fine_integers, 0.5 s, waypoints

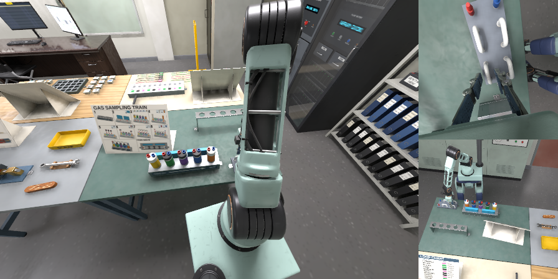R 352 -175 66, -1 0 -100, -99 14 1, 36. Base. Head -16 52. Camera -7 114 753, 59 -17 -79, -28 -96 0
35216,-17486,6553,20516,-23675,-109,3618,0,0,0,-2796,9062

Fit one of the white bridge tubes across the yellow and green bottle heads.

35167,-17494,6265,20562,-23717,48,19,5,17,0,-2797,9050
